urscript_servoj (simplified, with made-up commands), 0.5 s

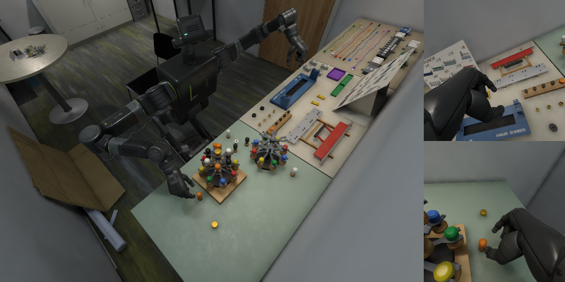R joints 129 96 -120 128 -123 60 -94, 448 -391 103, 26 34 -90, 80 -61 0, 20, tips 15 23 124, 15 71 126, 6 44 74, -10 40 66, -22 39 60. L joints 122 89 -75 115 94 -89 39, 397 402 280, 3 -20 -98, -99 -15 0, 19, tips 15 -23 125, 15 -71 126, 6 -43 74, -10 -41 66, -21 -39 60. Torso joints 202. Base. Camera 788 -553 913, -46 40 -80, 71 70 -6
right: servoj([2.2574, 1.6756, -2.0984, 2.2273, -2.1409, 1.0503, -1.6394])
right: rq_move(202)
right: set_thumb([0.015, 0.023, 0.124])
right: set_index([0.015, 0.071, 0.126])
right: set_middle([0.006, 0.044, 0.074])
right: set_ring([-0.010, 0.040, 0.066])
right: set_little([-0.022, 0.039, 0.060])
left: servoj([2.1246, 1.5616, -1.3046, 2.0021, 1.6354, -1.5522, 0.6839])
left: rq_move(203)
left: set_thumb([0.015, -0.023, 0.125])
left: set_index([0.015, -0.071, 0.126])
left: set_middle([0.006, -0.043, 0.074])
left: set_ring([-0.010, -0.041, 0.066])
left: set_little([-0.021, -0.039, 0.060])
set_torso([0.202])
set_base([0.000, 0.000, 0.0000])

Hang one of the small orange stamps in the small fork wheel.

right: servoj([2.2412, 1.6691, -2.1087, 2.2232, -2.1611, 1.0323, -1.6221])
right: set_ring([-0.010, 0.041, 0.065])
left: set_thumb([0.015, -0.023, 0.124])
left: set_middle([0.006, -0.044, 0.074])
left: set_ring([-0.010, -0.041, 0.065])
